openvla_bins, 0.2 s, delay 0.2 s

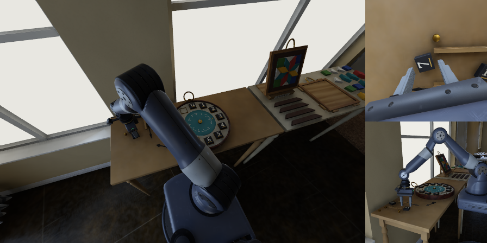R -290 62 810, 0 59 81, -53 -68 50, 54. Base. Camera 734, 0 -58 -81

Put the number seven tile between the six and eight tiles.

128 131 133 128 128 128 125 128 128 128
